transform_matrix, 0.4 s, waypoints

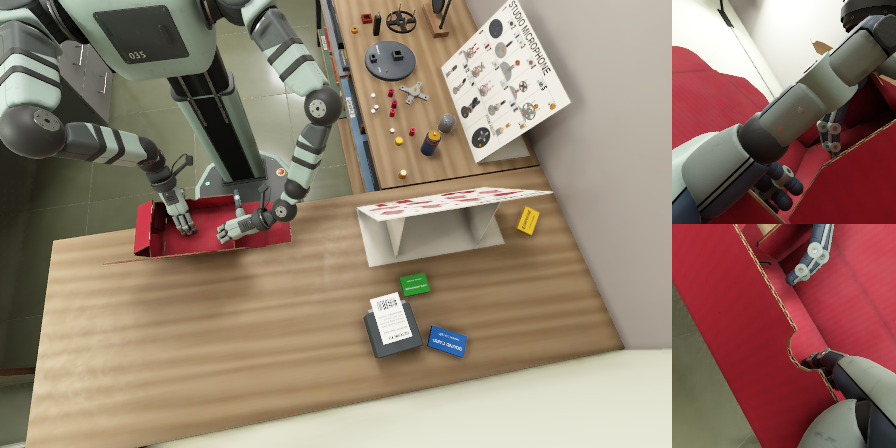R 348 -73 806, -9 -2 -100, 98 18 -9, 81, tips 12 -31 89, 18 110 90, 4 111 91, -10 111 88. L 441 40 829, -15 -59 -79, -37 77 -51, 37, tips 103 -2 27, 18 -52 105, 3 -51 105, -11 -53 102. Base. Camera 830 279 1754, -36 8 -93, 19 98 2
right matrix: -0.180 0.980 -0.090 0.348 0.984 0.180 -0.018 -0.073 -0.001 -0.091 -0.996 0.806; gripper: 0.081; thumb: 0.012 -0.031 0.089; index: 0.018 0.110 0.090; middle: 0.004 0.111 0.091; ring: -0.010 0.111 0.088
left matrix: -0.915 -0.374 -0.152 0.441 -0.219 0.775 -0.593 0.040 0.340 -0.509 -0.791 0.829; gripper: 0.037; thumb: 0.103 -0.002 0.027; index: 0.018 -0.052 0.105; middle: 0.003 -0.051 0.105; ring: -0.011 -0.053 0.102
base: 0.000 0.000 0.000

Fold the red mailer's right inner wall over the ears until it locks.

right matrix: -0.178 0.976 -0.126 0.346 0.984 0.176 -0.023 -0.074 0.000 -0.128 -0.992 0.801; thumb: 0.011 -0.031 0.089; index: 0.018 0.109 0.090; middle: 0.003 0.102 0.096; ring: -0.011 0.110 0.088
left matrix: -0.892 -0.446 -0.075 0.435 -0.351 0.788 -0.506 0.040 0.285 -0.425 -0.859 0.818; thumb: 0.102 -0.001 0.026; index: 0.017 -0.052 0.105
